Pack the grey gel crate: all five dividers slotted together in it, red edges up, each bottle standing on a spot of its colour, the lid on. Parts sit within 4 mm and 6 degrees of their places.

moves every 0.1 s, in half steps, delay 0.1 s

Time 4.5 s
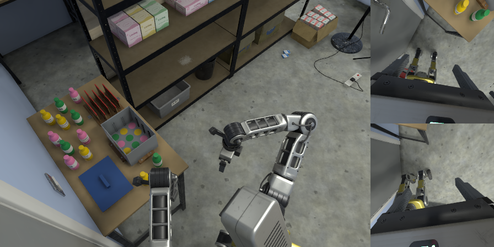C558 R537751363500600500545500589110e606711380 L477734316500600500544500590110e482692246

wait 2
R501500502500502500500
R502502504498506501500
R504504507497508504500
R504506509496510504500e514516502
R504508509496514504500e515514499
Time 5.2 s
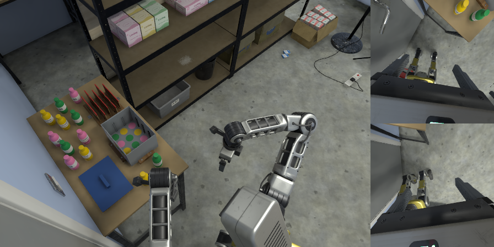C558 R538752364498600498549502587110e608714381 L477734316500600500544500590110e482692246

R504510509494518505500e517522503
R504514512492518506500e518528505
R504516512492520506500e516532505
R501518511490522507500e515540508
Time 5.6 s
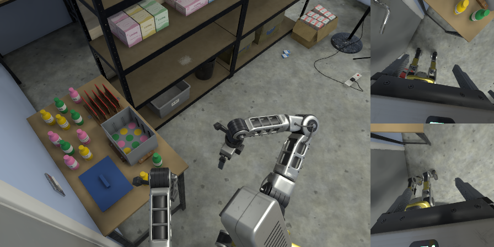C558 R539755366493600494559509580110e612719382 L477734316500600500544500590110e482692245

R499520507490522507500e512544510
R496522504487522506500e508546512
R492524502485520505500
R486526498485520505500e497546513
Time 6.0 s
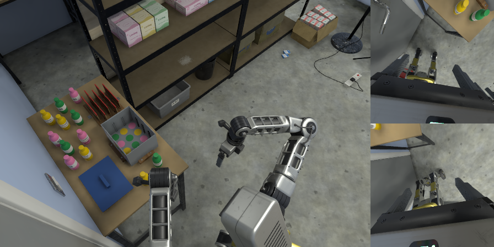C558 R538759368487598486571519567110e613730384 L477734316500600500544500590110e482692245

R481528494487518504500e489546514
R478528487486516503500e480550519
R473526482487514502500e474548520
R469524478489512501500e467542519
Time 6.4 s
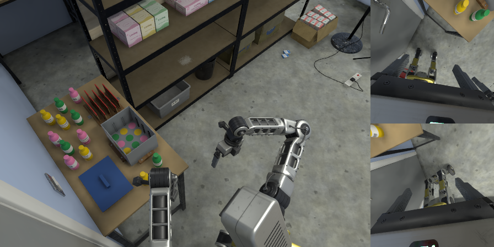C558 R534765366481596477579528555110e610740388 L477734316500600500544500590110e482692246

R465522475489510501500e461540520
R463520470490508498500e453530519 Le497498499
R463518465494506496500e447520520
R458514461498504496500e438510520 Le500502500
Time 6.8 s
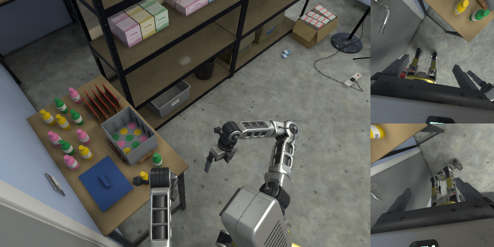C558 R526770360480594472583531547110e600747392 L477734316500600500544500590110e482692245

R461514461502504495500e439502517
R467512465505504493500e441492511 Le500500500
R471510468508504494500e441484511
R472508471511504495500e443476506 Le500504500
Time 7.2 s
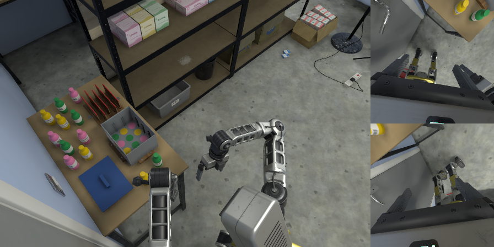C558 R518773352484595475585526545110e586746395 L477734316500600500544500590110e482692245

R476508474514504493500e445468503
R480508478517504494500e448462499
R483506484518506496500e453458495
R486504489520506495500e457458495
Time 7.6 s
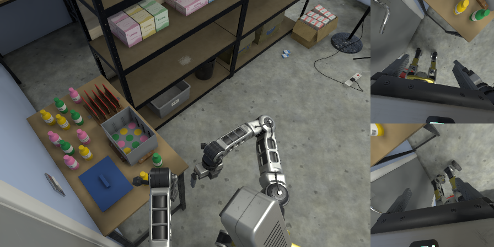C558 R513775346488599488588516544110e575738395 L477734316500600500544500590110e482692246

R489504496521508496500e463454489
R490504503521508498500e471452487
R494502505521508498500e476454487
R495500507520508499500e479458486
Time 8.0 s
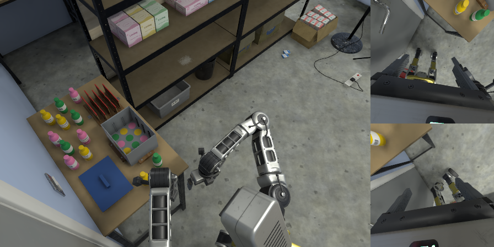C558 R511775346491599505591506540110e568728393 L477734316500600500544500590110e482692246

R496500509518510500500e484460486
R496498511516510501500e488464486
R497498513515508499500e493468490
R499498512513506500500e493474490
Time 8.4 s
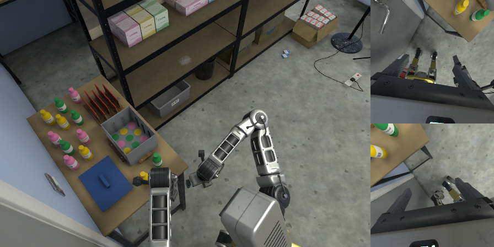C558 R510775348491598517594502535110e565720390 L477734316500600500544500590110e482692246

R498498510510504502500e496480491
R499498507507504501500e499486494
hold
hold
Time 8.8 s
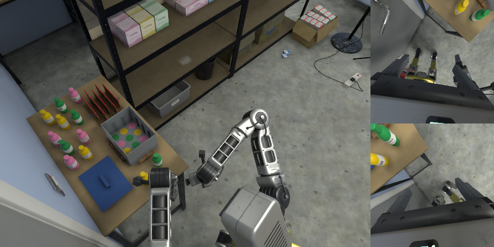C558 R510775350492597524595500532110e564717388 L477734316500600500544500590110e482693246

hold
R500500500
B500500496
B500500489
B500500480
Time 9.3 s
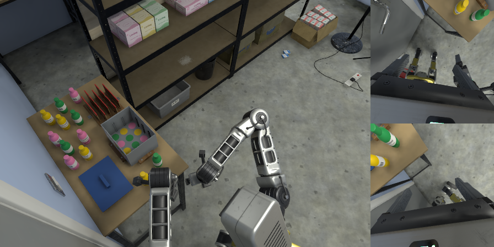C558 R510775351492597524595500531110e566717388 L477734317500600500545500589110e482693247

R501500502 B500500470
L501500502 B500500461
B500500454
B500500447
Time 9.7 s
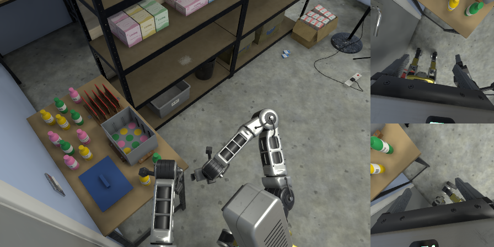C558 R521775357495597525598500520110e580717387 L484734327500600500555500583110e480693256

R502500499 B500500440
B500500434
B500500429
L503500501 B500500425
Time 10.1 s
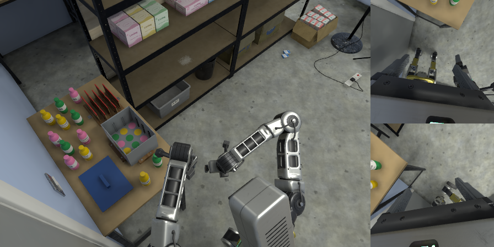C558 R540775363500597526600500500110e604717382 L498734342500600500571500571110e480693273

B500500422
B500500420
B500500420
B500500420
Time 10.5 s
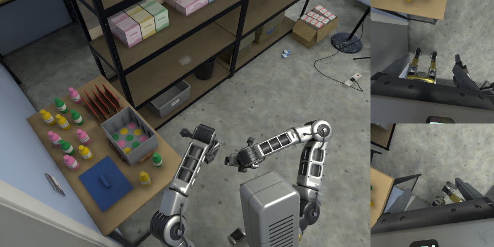C558 R561775366505597525598500479110e631717369 L516734354500600500584500554110e484693293

B500500422
B500500424
B500500428
B500500433
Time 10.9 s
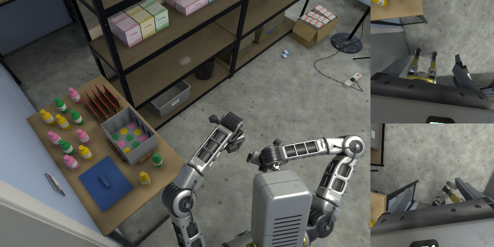C558 R587775363512597523589500454110e653717350 L541734364500600500595500530110e493693311

R500500500 B500500438
L498500501 B500500444
B500500452
B500500460
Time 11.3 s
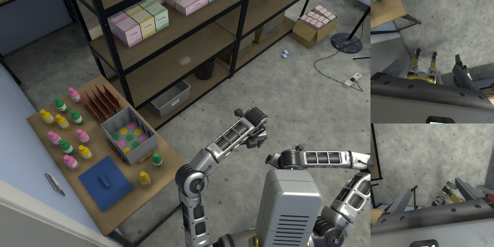C558 R604775358515597520579500439110e666717334 L558734366500600500599500513110e502693323

L497500499 B500500468
B500500477
R498500501 B500500486
L498500501
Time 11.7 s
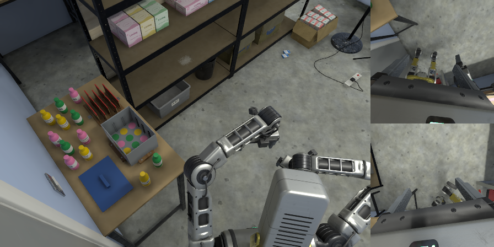C558 R611775355517597519575500433110e671717326 L565734367500600500600500506110e506693327

R498500501
hold
hold
hold
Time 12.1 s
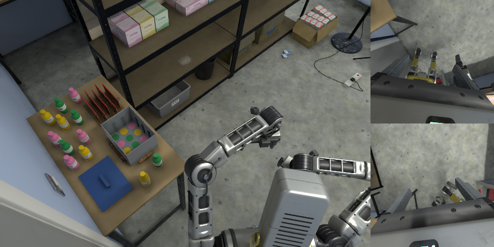C558 R611775355517597519574500433110e671717326 L565734367500600500600500505110e506693327

B503500497
B509500490
B518500480
B528499470
B537499461
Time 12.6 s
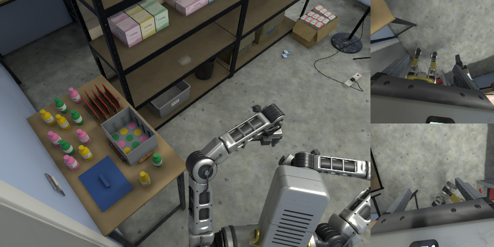C558 R615775359518597518570500429110e674717327 L570734373500600500600500500110e509693338

B545498452
R503500501 L503500501 B552497445
B557497439
B561496434
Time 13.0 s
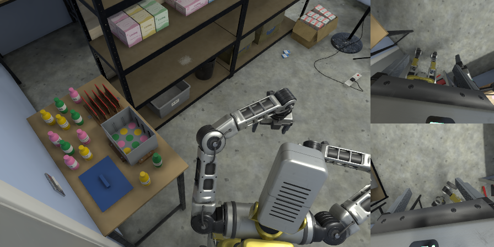C558 R628775370521597516560500420110e683717330 L586734390500600500599500486110e523693368

B565496430
B567496427
B568495426
B568495427
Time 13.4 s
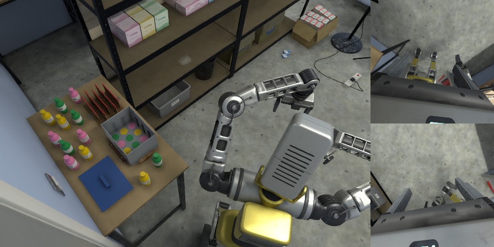C558 R654775384524597510539500408110e696717331 L618734414500600500593500462110e548693404

B566496429
B562496433
R499500498 B558496437
B553497443
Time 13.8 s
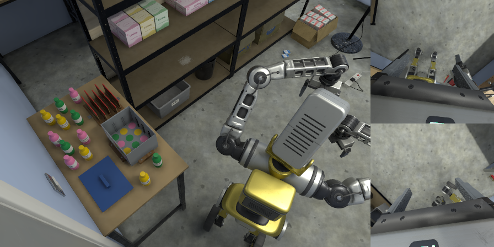C558 R678775390525597505519500402110e709717330 L649734428500600500583500444110e579693432

B547498450
B539498458
B531499466
B522500476
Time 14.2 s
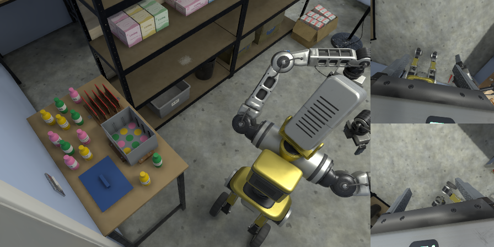C558 R693775392525597502506500400110e716717328 L669734432500600500575500434110e601693446

R498500501 B513500486
R496498502 L496500502
hold
hold
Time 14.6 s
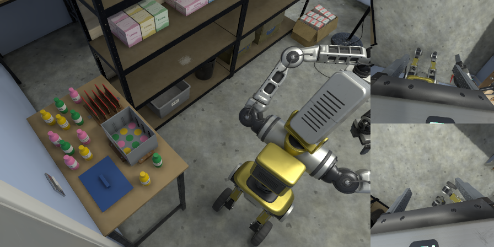C558 R697775392526597501503500400110e718717328 L674734433500600500573500431110e605693449

hold
hold
hold
B501500503
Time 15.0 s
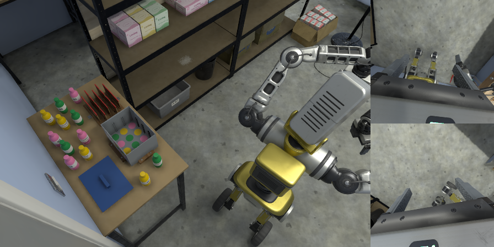C558 R697775392526597501503500400110e718717328 L674734433500600500573500431110e605693449

B503500507
B505500511
B506500516
B508500520
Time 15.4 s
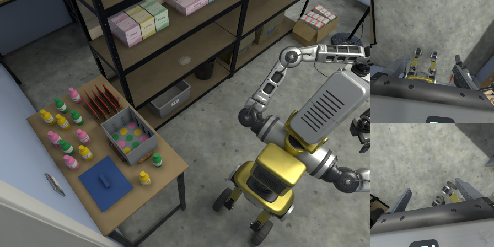C558 R697775395526597502505500400110e720717333 L674734436500600500574500433110e604693450

B510500524
B512500528
B513501532
L498500501 B515501536
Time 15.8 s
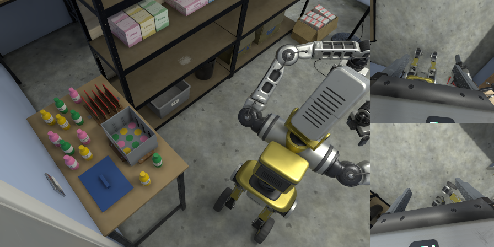C558 R698775408525597504514500401110e725717347 L670734447500600500580500440110e600693454

R499500503 B516501540
B518500544
B520501548
B521501552
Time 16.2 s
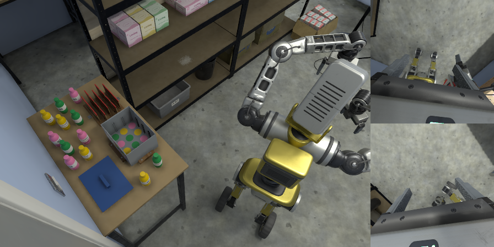C558 R696775424525597507526500403110e731717371 L664734459500600500587500450110e592693459

B522501555
L498500501 B523501558
B525501561
B526502564
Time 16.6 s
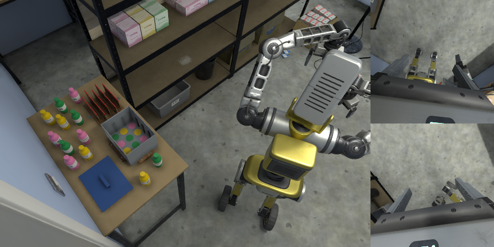C558 R691775448523597511542500409110e735717402 L653734477500600500594500466110e582693464

R498500501 B527502566
B528502569
B530502572
B531502575
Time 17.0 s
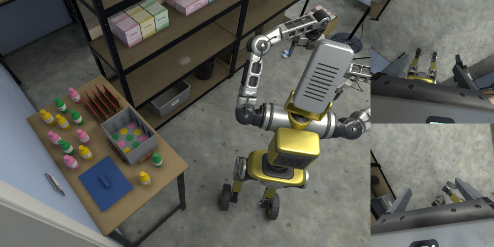C558 R677775478520597516562500422110e731717439 L634734497500600500599500489110e569693468

B531502576
B531502578
B532502580
B533503582
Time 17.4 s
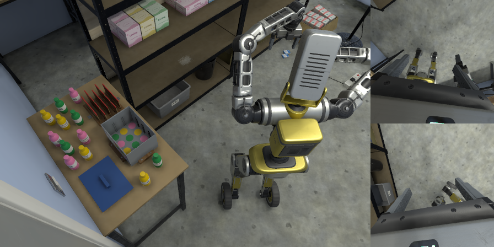C558 R656775504516597520579500439110e718717480 L609734512500600500599500513110e553693469

B534503583
B535503584
B535502584
B535502585
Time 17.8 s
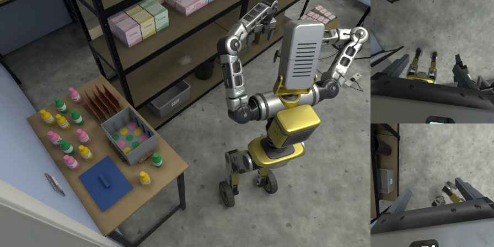C558 R631775524511597523591500458110e693717518 L584734521500600500594500535110e537693466

B535503586
B535503586
L497500499 B535503586
B534503586
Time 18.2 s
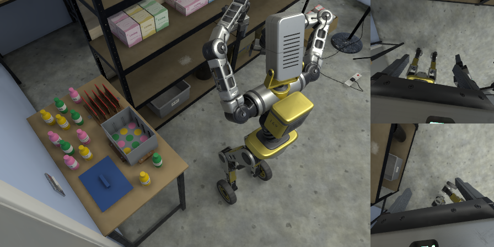C558 R597775539504597525599500483110e659717550 L552734524500600500582500558110e521693458

B534503586
B535503585
B535502584
B534502583
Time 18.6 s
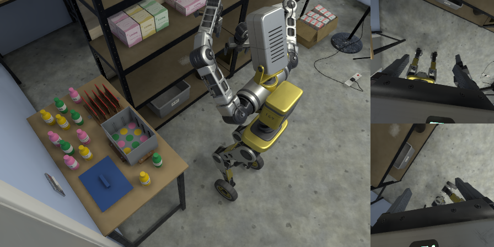C558 R561775544498597525600500509110e617717571 L521734519500600500564500577110e509693447

B533503581
B532503580
B531502578
B531502576
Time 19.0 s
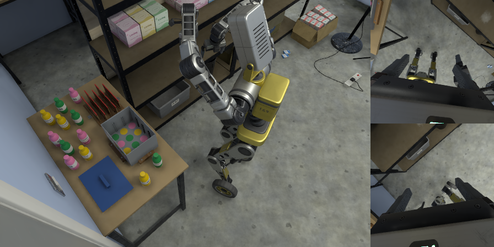C558 R526775540491597524594500534110e575717581 L494734506500600500542500591110e500693434

B531502574
B530502572
B528502570
B527502567
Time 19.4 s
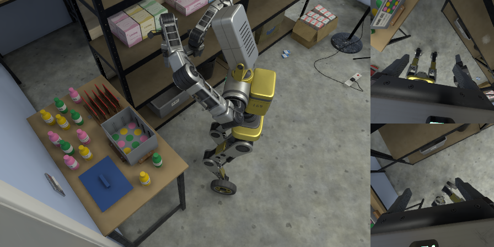C558 R493775528486597521583500556110e535717580 L470734487500600500518500598110e495693420

B526501564
B525501561
B524501558
B522501555
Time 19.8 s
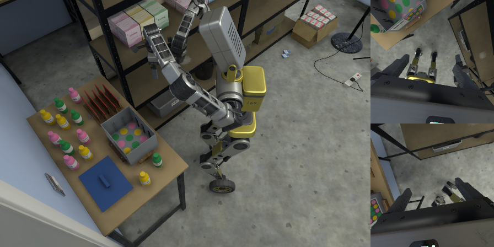C558 R471775514482597518570500571110e502717573 L457734469500600500500500600110e493693408

B521501552
L501500502 B519501548
B518501544
R501500502 B517501540
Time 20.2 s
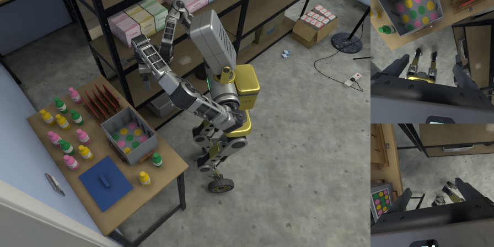C558 R455775500479597515559500581110e478717562 L448734453500600500485500599110e493693398

B515501537
B513500533
B511500528
B510500524
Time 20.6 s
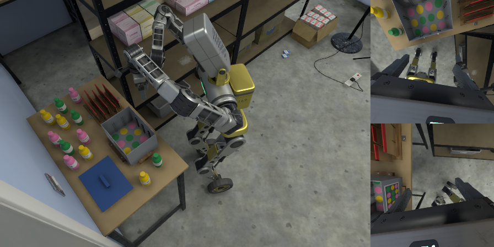C558 R446775489478597513550500586110e462717554 L444734442500600500474500597110e494693392

B508500520
B507500516
R501500502 L501500502 B505500512
B503500507
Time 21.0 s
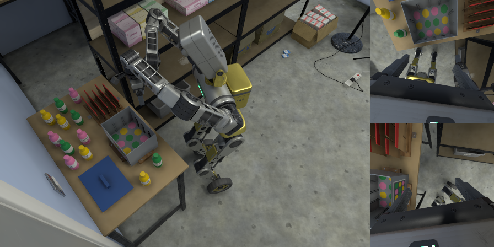C558 R442775483477597512546500589110e455717549 L442734436500600500470500595110e495693389

hold
hold
B501500501
B509500507
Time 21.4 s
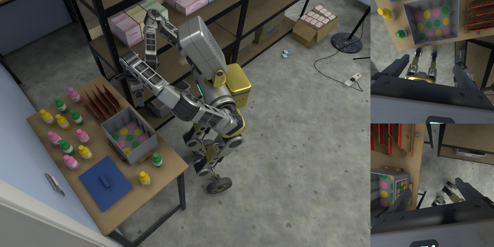C558 R442775483477597512546500589110e454717548 L442734435500600500469500595110e495693388

B521500518
B531501526
B529501524
R499500498 B517500513
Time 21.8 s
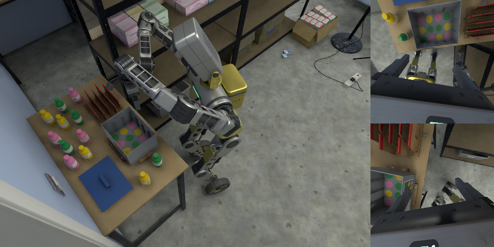C558 R431775474476597510540500591110e438717539 L434734426500600500464500593110e489693382

hold
hold
hold
hold
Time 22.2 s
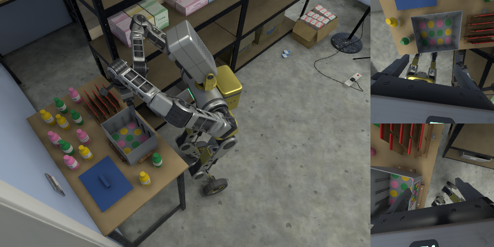C558 R429775472476597510539500592110e437717538 L433734425500600500463500593110e489693381

hold
hold
hold
hold
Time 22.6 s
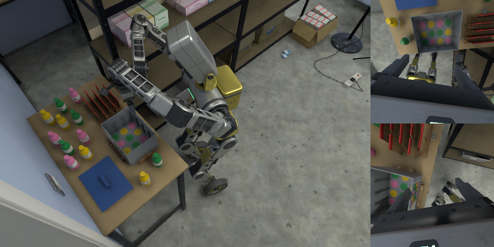C558 R429775472476597510539500592110e437717538 L433734424500600500463500593110e489693381

R483506506499502498500 L503514483
R464512513498506496490 L506530463499502503495
R444520517496512496500 L507548443498504505500
R430524521495516494471 L509562428498506505483
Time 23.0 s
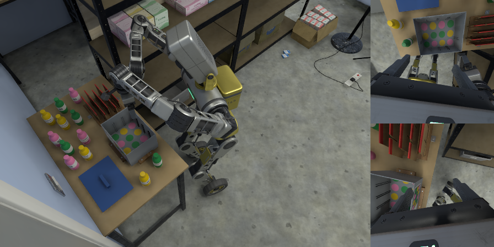C558 R420778475480598509545501589086e437721541 L434742415497600499464500593092e491694373

R421528526494520492500 L512568420498508505500e531520427
R418528528493522490469 L512568420497508508480e536520429
R418528528492524488500 L512568420498508510500e535526431
R418528528492524488484 L512568420497508508484e536530433
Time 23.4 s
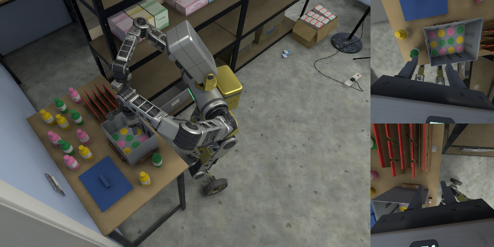C558 R404783480488599507558501581040e436726543 L436755400492600498470499595069e498699357

R417530526493524490500 L511568419497508508500e536534437
R417530526494524492500 L511568419497510508495e538538441
R419528525492520493500 L513570418497510508500e540540446
R424524522492516493500 L512568420497508508500
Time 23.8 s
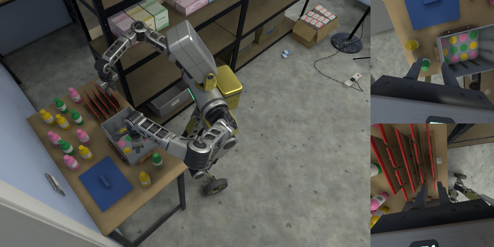C558 R384791487498600502572500569026e433730540 L439772380485599497477499597048e507707344

R441518516496512496500 L513566422497506508500
R459512512499508498500 L512564425496506506500
R479506506 L510550439498504505500
L506534459
